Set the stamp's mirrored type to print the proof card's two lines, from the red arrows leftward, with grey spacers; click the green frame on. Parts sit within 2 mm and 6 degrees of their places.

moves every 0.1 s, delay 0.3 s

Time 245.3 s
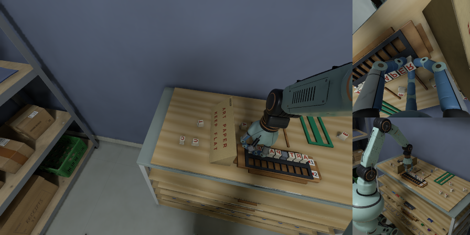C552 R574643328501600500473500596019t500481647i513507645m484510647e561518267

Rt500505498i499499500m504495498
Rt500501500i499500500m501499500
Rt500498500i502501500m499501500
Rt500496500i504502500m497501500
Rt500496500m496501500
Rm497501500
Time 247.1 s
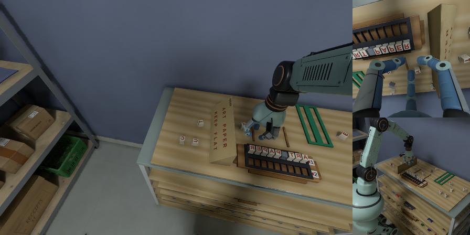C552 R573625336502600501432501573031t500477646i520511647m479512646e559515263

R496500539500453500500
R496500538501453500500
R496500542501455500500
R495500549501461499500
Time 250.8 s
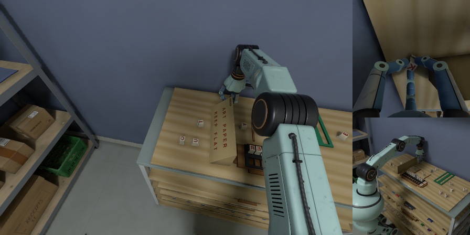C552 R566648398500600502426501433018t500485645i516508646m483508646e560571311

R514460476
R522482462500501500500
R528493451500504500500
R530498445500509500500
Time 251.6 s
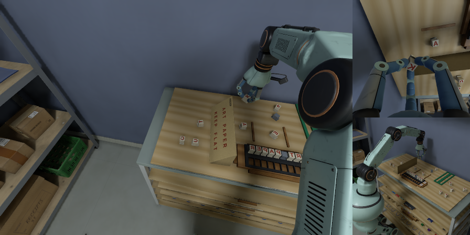C552 R579624377500600504421502438018t500485645i516508646m483508646e564538291

R516500472499551501500
R515500472499551500500
R516500472499551500500
R516500472500551501500
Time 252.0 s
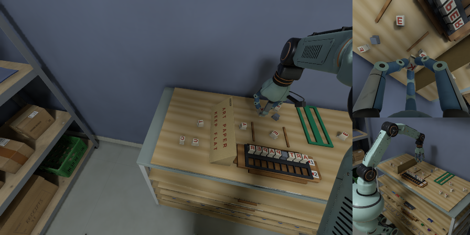C552 R588625359501600503400501501018t500485645i516508646m483508646e567528280

R516500472500551501500
R516500472499551500500
R516500472499551500500
R516500472500551500500
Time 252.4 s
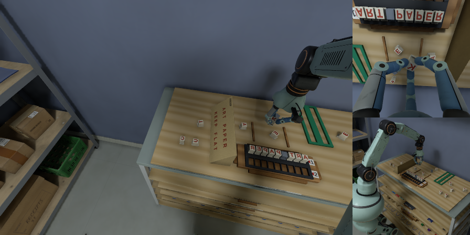C552 R595625347502600501429501570018t500485645i516508646m483508646e568522273

R515500472500550500500
R515500472500551500500
R516500472500551501500t500504498i487497494m512497495
R517500472500551501500
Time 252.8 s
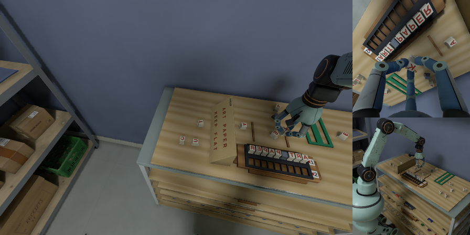C552 R602625335502600499497501600018t500485645i516508646m483508646e569519266

R516500472500551500500t500501499m513497494
R516500472500551500500i487497494
R517502470500551500500m513498495
R517507469500549500500t500501500
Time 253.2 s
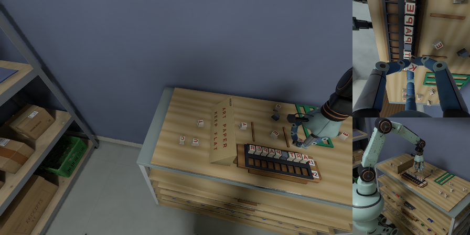C552 R609625322500600498567501574017t500487644i516507646m483507646e570516260

R513520477500539500500
R508533486499528500500i487498494
R504534495499515500500m514498494
R501526499
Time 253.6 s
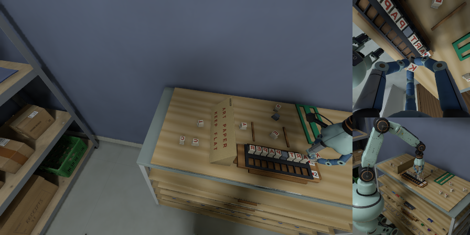C552 R616626310499600499600501508017t500487644i516507646m483507646e570514255

R500514500500501499500
hold
Rt500500499m514499494
R500500500t500499500
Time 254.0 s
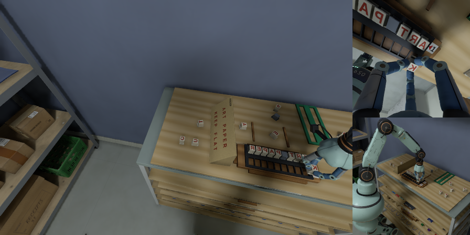C552 R619639306498600498598501481017t500487644i516507646m483507646e575517260

hold
R499501501500499500500t500503499i489496495m511496495
R498501502500499499500
R498503502
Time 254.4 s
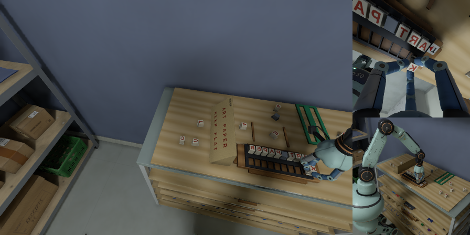C552 R619640306499600498598500481017t500486644i516507646m483507646e576517260

R499505501
R500506500m512497495
R500505500i488497495
R500505500
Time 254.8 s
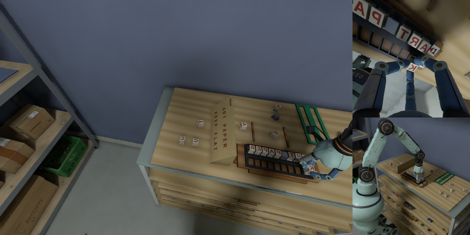C552 R618641307500600498598500482017t500487644i516506646m483507646e576517261

hold
R499499500
hold
hold
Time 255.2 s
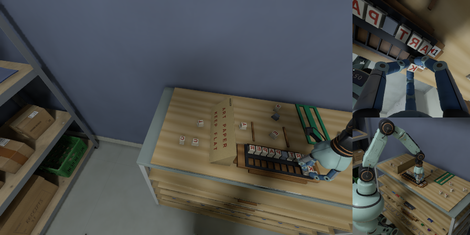C552 R618643307500600499598499482016t500488644i516507646m483507646e576518262

hold
hold
Rm512498495
R500499501
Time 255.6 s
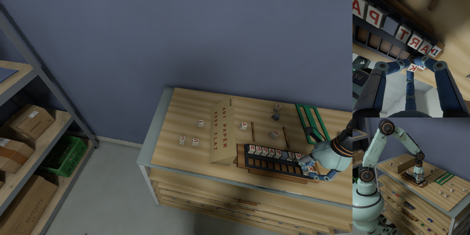C552 R618642307500600498598500481016t500487644i516506646m483507646e576518262

R500497501
R500495500
R500494500m513498495
R500496500499500497500
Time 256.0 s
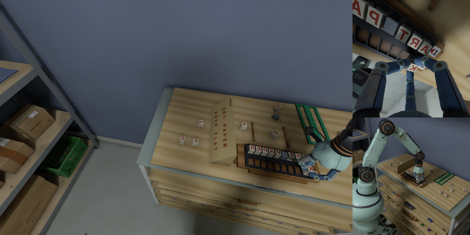C552 R618642307500600498598500481016t500487644i516506646m483507646e576518262

R499500501497501491500
R498503502497501488500
R498504502498501492500
R499505501i487498495
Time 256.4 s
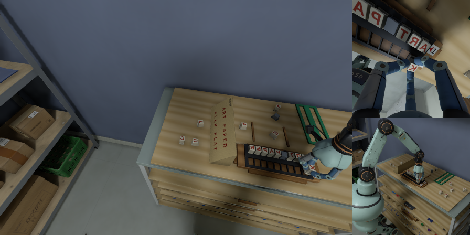C552 R618640307504600497598496481016t500487644i516506646m483507646e575517261

R500506500
R500506500
R500505500i488498495
hold
